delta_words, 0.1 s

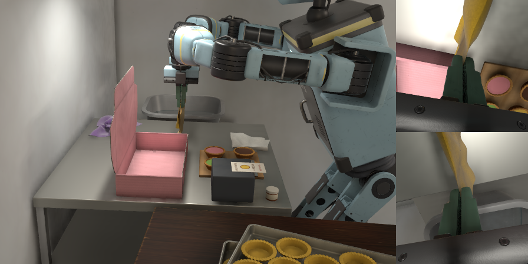R -39 431 1624, -1 100 1, -100 -1 3, 2. L -44 431 1428, 0 100 0, 100 0 -4, 2. Base. Camera 580, 1 35 94, 100 -3 0

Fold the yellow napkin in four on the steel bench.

R right 4 down 7 close 2 L right 5 down 8 close 1
